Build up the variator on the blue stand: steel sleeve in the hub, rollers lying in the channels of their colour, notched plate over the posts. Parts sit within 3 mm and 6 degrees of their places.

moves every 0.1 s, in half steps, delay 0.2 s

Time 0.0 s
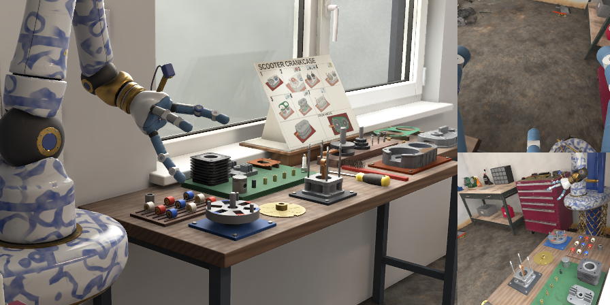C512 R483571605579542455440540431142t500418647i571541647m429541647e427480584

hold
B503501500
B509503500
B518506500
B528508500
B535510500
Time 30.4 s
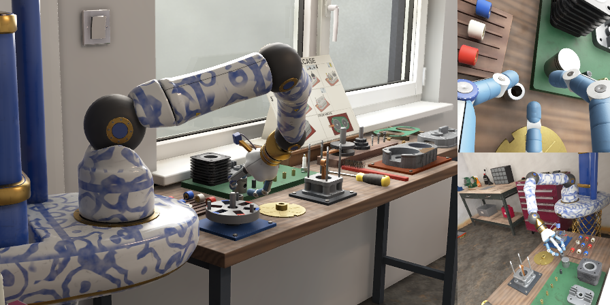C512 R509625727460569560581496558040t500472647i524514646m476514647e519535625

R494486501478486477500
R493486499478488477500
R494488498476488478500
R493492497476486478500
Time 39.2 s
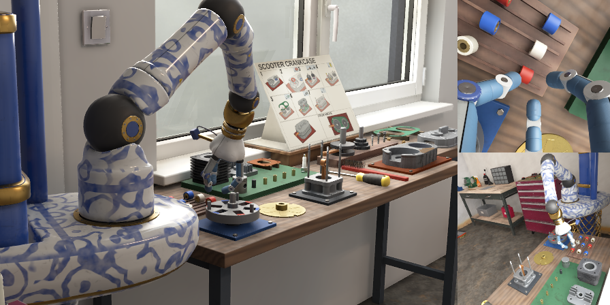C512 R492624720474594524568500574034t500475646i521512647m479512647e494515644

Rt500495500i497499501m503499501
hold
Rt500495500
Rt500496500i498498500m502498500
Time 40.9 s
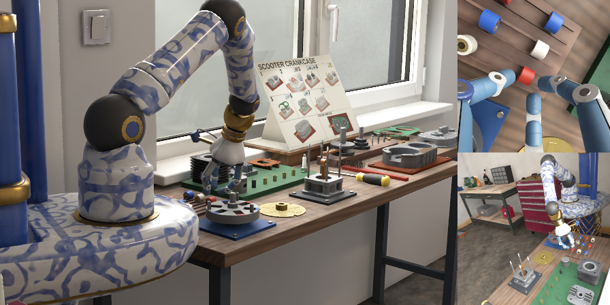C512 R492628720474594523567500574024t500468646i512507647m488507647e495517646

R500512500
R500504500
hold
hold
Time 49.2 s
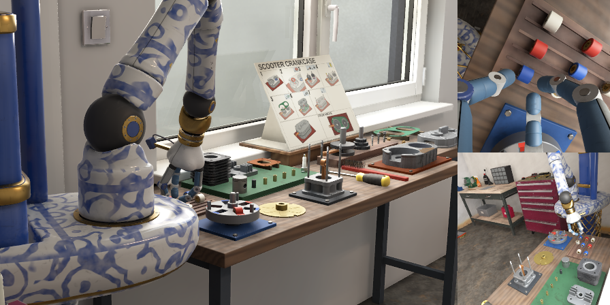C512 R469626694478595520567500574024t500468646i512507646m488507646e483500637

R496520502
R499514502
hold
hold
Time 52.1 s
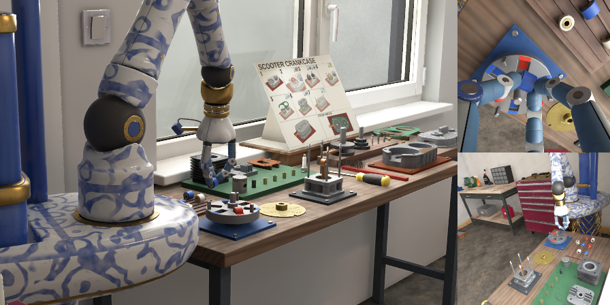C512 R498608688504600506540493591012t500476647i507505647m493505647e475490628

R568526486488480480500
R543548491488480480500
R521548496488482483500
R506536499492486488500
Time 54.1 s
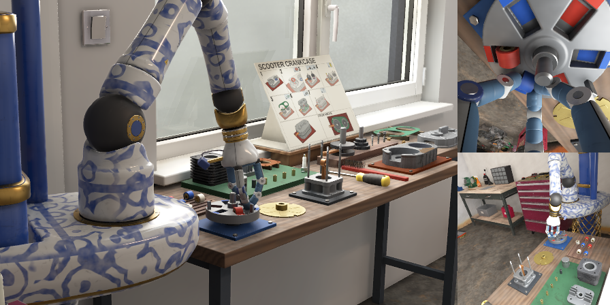C512 R512624685521598496519500598012t500476647i507505647m493505647e479500640

Rt500495499i504502500m496502500
Rt500496498
Rt500495498
Rt500493499i504502500m496502500
Rt500494501i504502501m499501500
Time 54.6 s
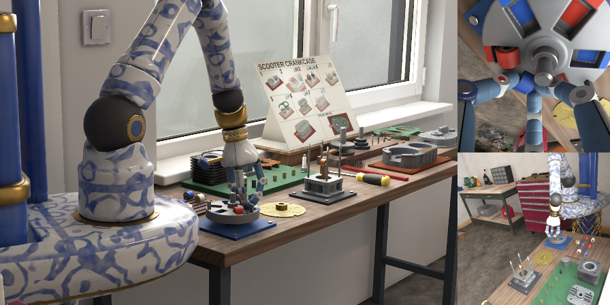C512 R512624684521598496519500598020t500471645i510507646m489507647e479500640

Ri504502501
Ri503501502m501499500
Rt500501501i501500501
Rt500501501i498498501
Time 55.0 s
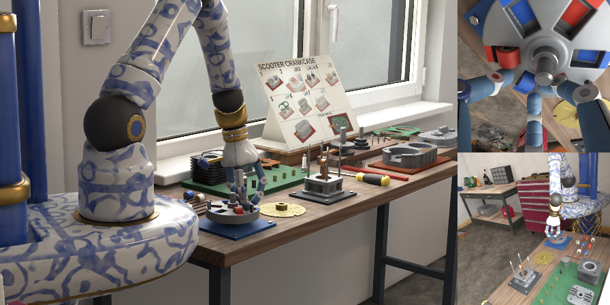C512 R512624684521598496519500598025t500466646i511507646m488507647e479500640

Ri497498500
Ri496498500
hold
Ri499500500
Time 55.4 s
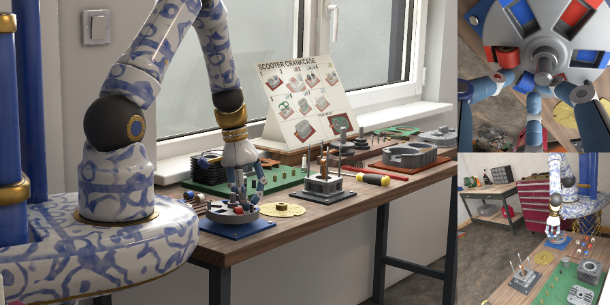C512 R512624685521598496519500598022t500467647i509506647m489507646e479500640

R501498498i502501501
R500488500i505501500
R499474502
R492456509505502507500
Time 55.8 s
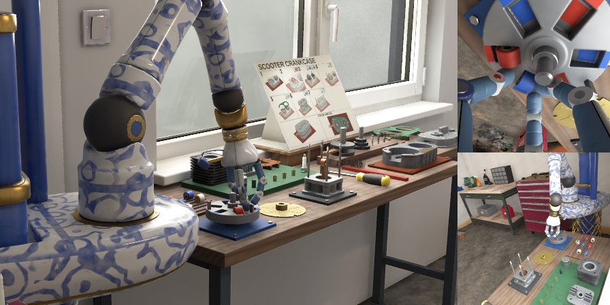C512 R512622685521598496519500598023t500467647i510506647m489507646e479499639

R485442521510506516500i501501500
R474448541514508521500t500501499
R459462560515510523500m499500500
R453478570515512525500
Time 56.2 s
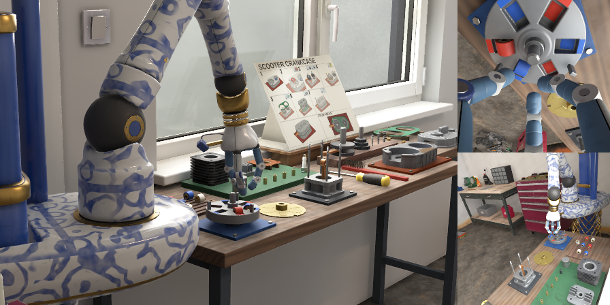C512 R507612691510599503524495597024t500467647i512507647m489507646e480495633

R451490573515514525500
R451502573513514526500
R448510574513516526500
R451518573511518524500
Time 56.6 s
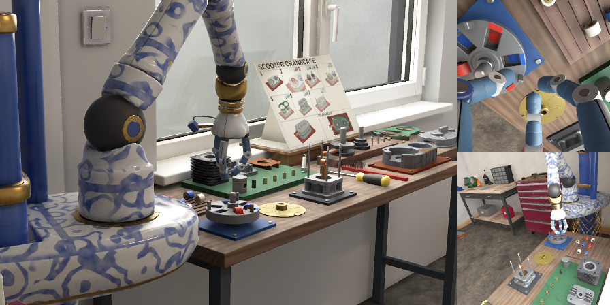C512 R497610705495599511534491594024t500468646i512507647m488507646e483499636

R451522573510518523500
R450528571508520522500
R452532569506522521500
R455538562503526518500
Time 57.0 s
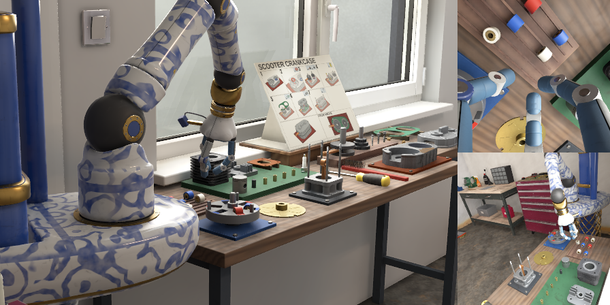C512 R485615723479596520550493586024t500468646i512507647m488507646e487508643

R464540551500526516500
R475534534498524512500
R486526517498518506500
R493518505499510502500
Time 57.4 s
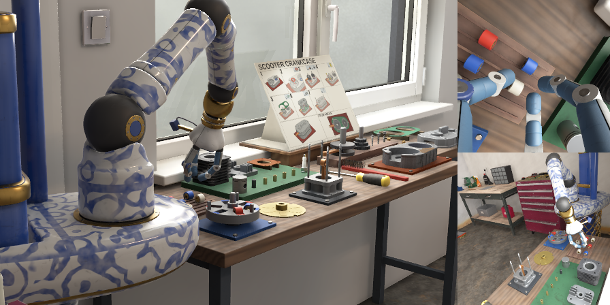C512 R478623733473593524565499576024t500468646i512507647m488507646e486517652

R499510502
hold
hold
hold
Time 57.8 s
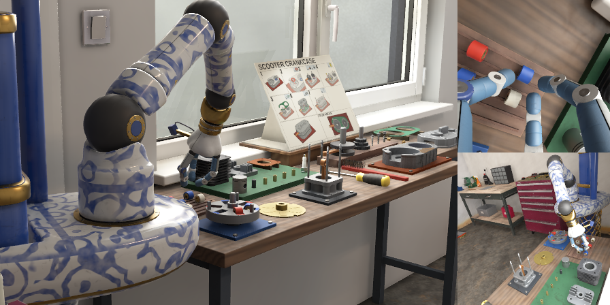C512 R478624733474593525567499574024t500468646i512507647m488507646e486518653

R500512500499500502500
R499526502
R497528503
R496526502
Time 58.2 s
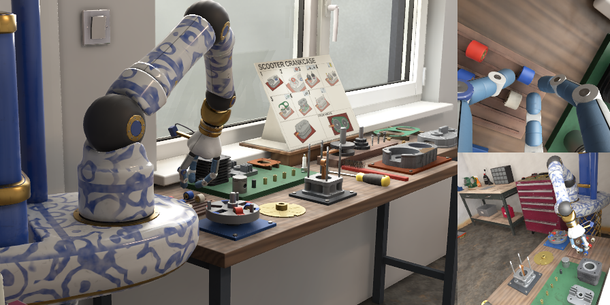C512 R478627734473593524567500574024t500468646i512507647m488507646e487520654

R497520500
R499512502
hold
hold
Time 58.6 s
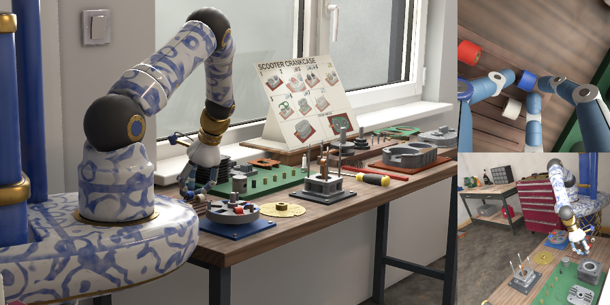C512 R477632734473593524567500574024t500468646i512507647m488507646e487523656

R500500500
hold
hold
Rt500506501i496497500m504498500
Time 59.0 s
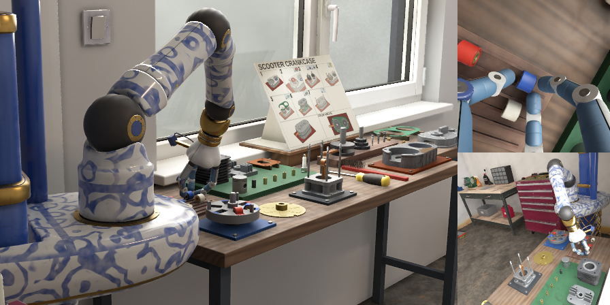C512 R477632734473593524567500574024t500468646i512507647m488507646e487523656

hold
Rt500507500i496497499m504498499
Rt500505500i496498499m504498499
Rt500507499i495497498m505497498
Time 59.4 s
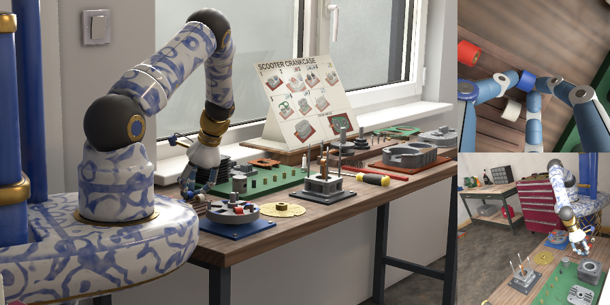C512 R477632734473593524567500574016t500473647i509505647m491505647e487523656

Rt500510498i494496497
Rt500512496i493495496m505496498
Rt500512495i493494495m505495497
Ri494492495m506493496
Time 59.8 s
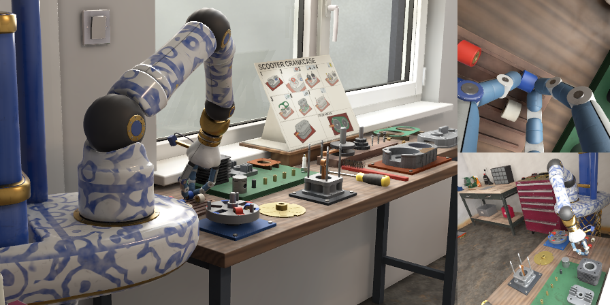C512 R477632734473593524567500574013t500476648i507506647m492506647e487523656

Ri495491495m506492495
hold
hold
hold
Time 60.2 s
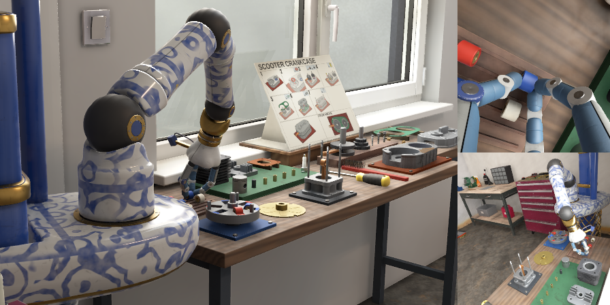C512 R477632734473593524567500574012t500476647i507505646m493505646e487523656

R500492500
R500482497
R503470490504492498500
R507462482507480495500
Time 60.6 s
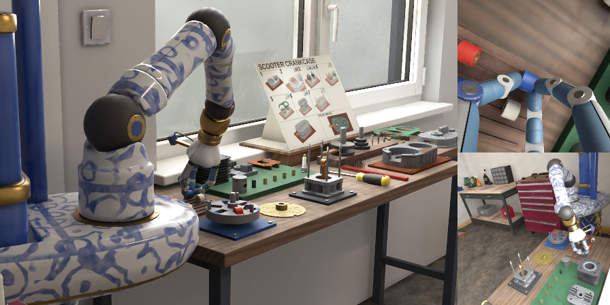C512 R477630734473593524567500574012t500476647i507505646m493505646e487522655

R509462474508472493500
R508468468509468492500
R512472463509466489500
R513476459509466489500
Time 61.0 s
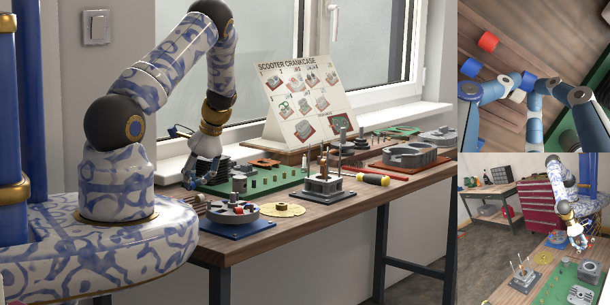C512 R478623729473593525552493585012t500476647i507505646m493505646e489515649

R511480458509466489500
R511484458509466489500
R513486459507466488500
R514486457506466487500
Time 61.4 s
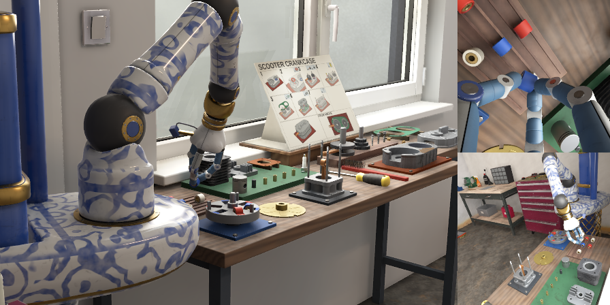C512 R481618719475594525524481595012t500476647i507505646m493505646e491509641

R513488456506466487500
R513490456504468485500
R513492456504468485500
R514494454504468483500
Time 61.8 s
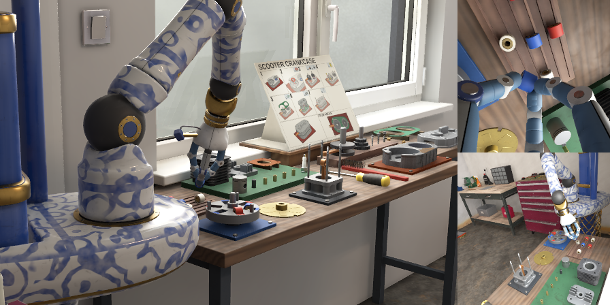C512 R484616709480595523498476597012t500476647i507505646m493505646e492504634

R514494454504468483500
R513494456502468481500
R513496456500468482500
R511496455500468482500
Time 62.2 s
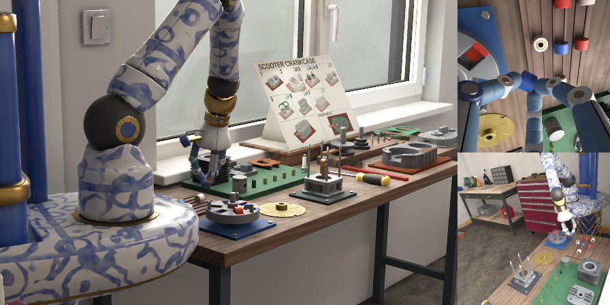C512 R487615699487597521471476593012t500476647i507505646m493505646e490499628

R511498455501470480500
R512500453499470479500
R514500454498470477500
R513502456495472478500
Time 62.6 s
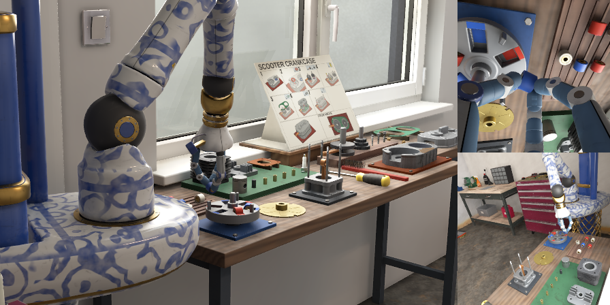C512 R489614691496598520450481584012t500476647i507505646m493505646e486493623

R511506458493472477500
R511508458493474477500
R509512466495478481500
R506514477496484486500
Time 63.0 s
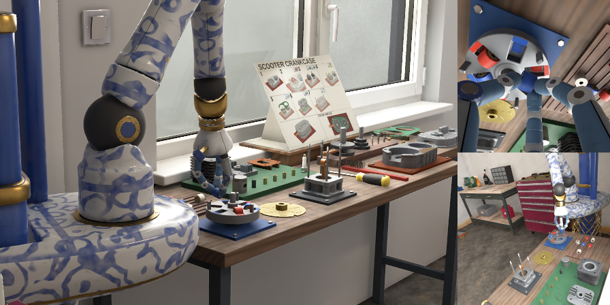C512 R493616680510598517430495571012t500476647i507505646m493505646e479489622

R503512490
R501506496
R500502500498500499500
hold
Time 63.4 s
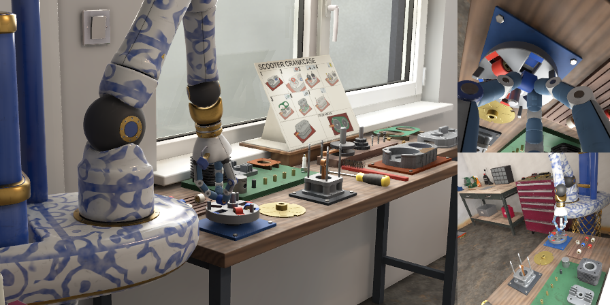C512 R493618678513598516426499567012t500476647i507505646m493505646e477489624

R500500500
hold
hold
R500504500
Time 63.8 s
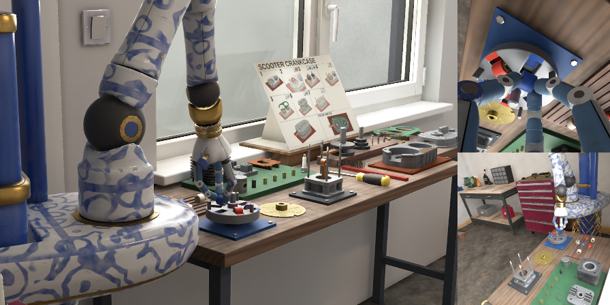C512 R493618678514598515426500567012t500476647i507505646m493505646e476489624

R501512498500502500500
R501518498
R500520500500502500500
R500518500
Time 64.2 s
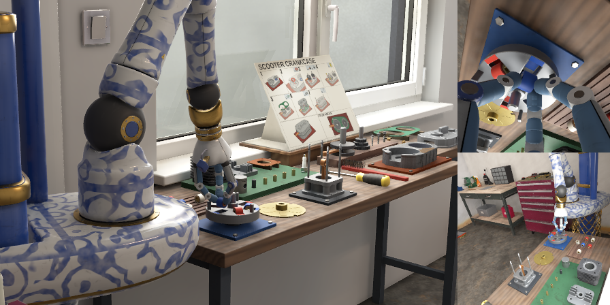C512 R494621678514598515426500568012t500476647i507505646m493505646e477490626

R500516500
R500510500
R500504500
hold
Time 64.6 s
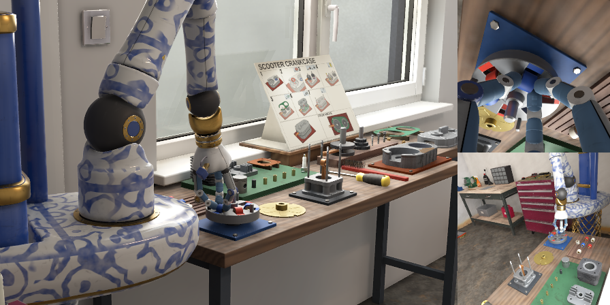C512 R494624678514598515427500568012t500476647i507505646m493505646e477492629

hold
hold
Rt500494499i504502500m496502500
Rt500496498
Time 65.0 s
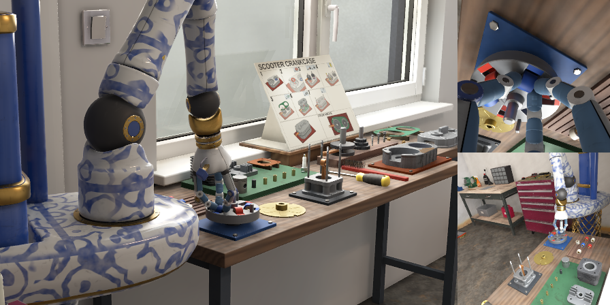C512 R493624678514598515427500568012t500476647i507505646m493505646e477492629

Rt500495498
Rt500493499i504502500m497502500
Rt500494501i501501500m499501500
Rt500497502
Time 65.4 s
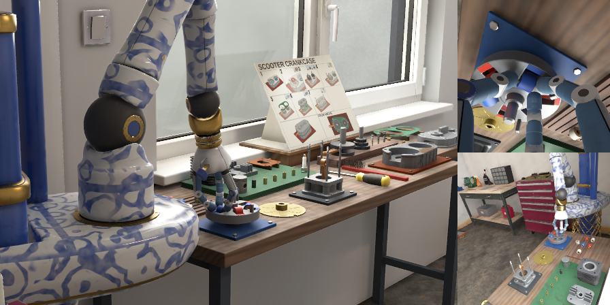C512 R493624678514598515427500568022t500470645i511507646m489507646e477492629

Ri499500500m501499500
hold
hold
Rt500501500i500499501
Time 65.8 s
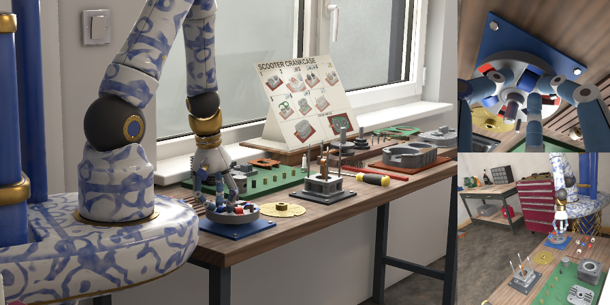C512 R493624678514598515427500568024t500467647i511507646m489507646e476492629

Rm499500501
Ri501499501
Ri502500501
R500498500i503500501
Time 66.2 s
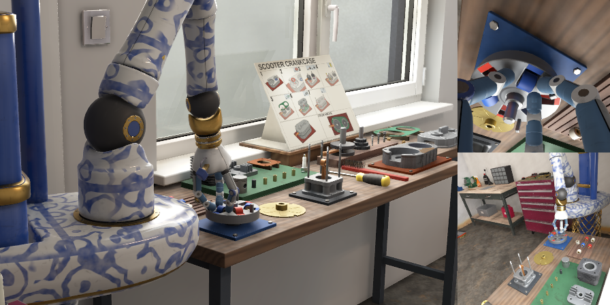C512 R493624678514598515427500568023t500467647i510507646m489507647e477492629

R500488500i504500501
R498478499502502501500
R496472502503508505500i500500499
R491470508504516511500i498500499
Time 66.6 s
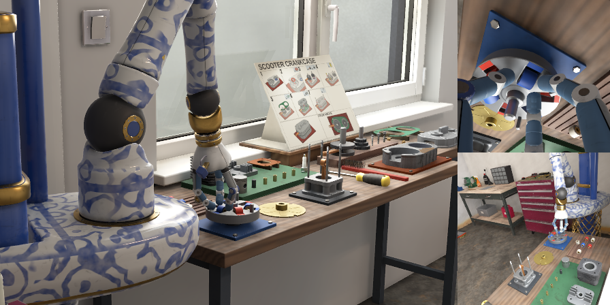C512 R493622678514598515427500568025t500467647i514507647m488507647e476490627

R486474511503522518500
R481480513504526521500
R479486516504528521500
R476488517504530521500
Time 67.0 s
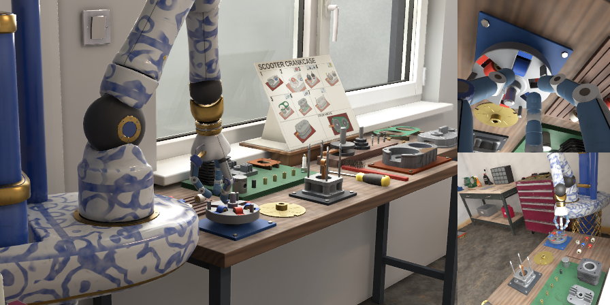C512 R490616680504599517441489580024t500467647i512507646m488507647e479489621

R475492518504530521500
R475494518502530520500
R475498518499532520500
R475498518498532519500
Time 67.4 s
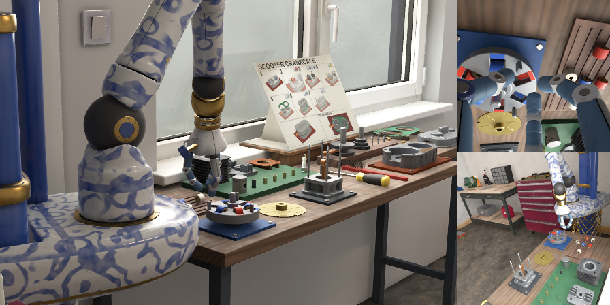C512 R485614684495598519461481590024t500467647i512507646m488507647e482490620

R475500518499532517500
R474500520497530516500
R475502518497532516500
R475504518496532515500
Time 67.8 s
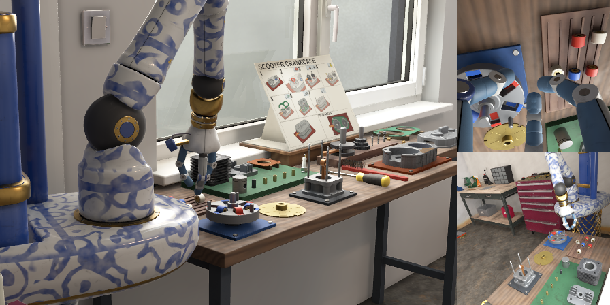C512 R479614688487597519486479597024t500467647i512507646m488507647e484492623

R475504518496532515500
R474506520494532513500
R473508517496534512500
R473508517494534511500
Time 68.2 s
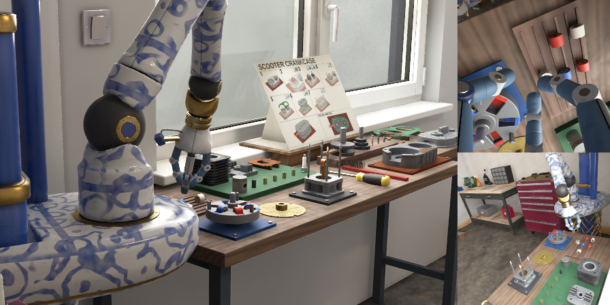C512 R472615693481596520515483597024t500467647i512507646m488507647e483494626

R475508518494532511500
R476510520494534511500
R476512517492534509500
R477514515492534509500
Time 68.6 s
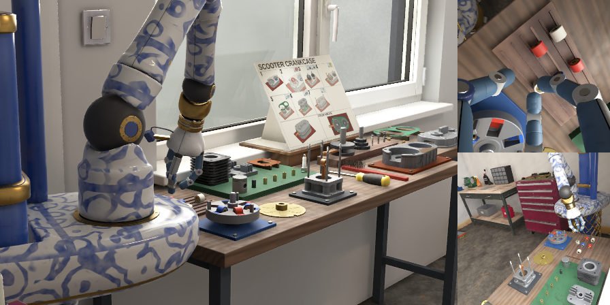C512 R468617696479596520538489592024t500467647i512507646m488507647e481495631

R477516515492534509500
R479518514494532508500
R483522512493526505500
R488522508495520503500
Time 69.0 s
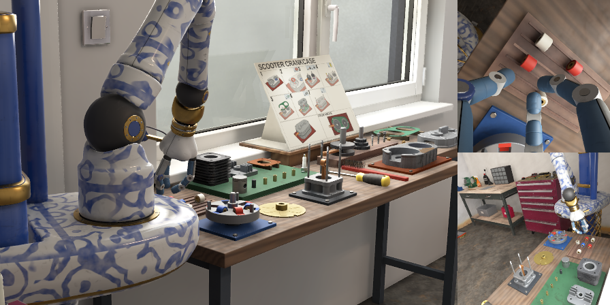C512 R462621700478595521562498578024t500467647i512507646m488507647e478497637

R495516503497512503500
R499508502
hold
hold
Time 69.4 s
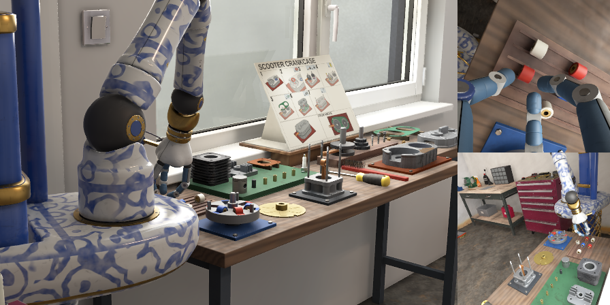C512 R461624701478595520568500574024t500467647i512507646m488507647e477499640

hold
hold
R500514500
R500526500500498500500
